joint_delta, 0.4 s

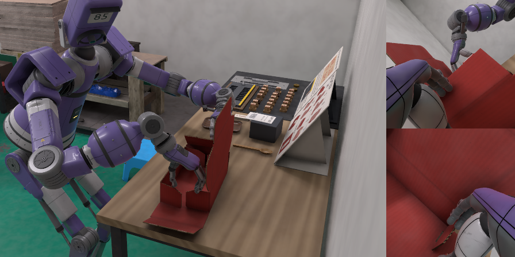R joints 79 47 -41 108 51 -80 27, 566 -192 84, -1 0 -100, 96 28 -1, 52, tips 14 14 124, 21 81 125, 4 80 124, -12 83 122. L joints 78 44 -47 83 129 -54 -81, 570 84 99, 22 -61 -76, -6 77 -64, 76, tips 15 -2 125, 21 -93 126, 4 -92 126, -12 -93 122. Torso joints 374. Base. Camera 940 -1153 764, -31 85 -43, 93 36 4

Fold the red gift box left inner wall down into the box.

R497500499497501502499502t501499500i500500500m500501501r500500500 L486454501477494515479469t501476499i499514501m500509500r500505500 B500500500
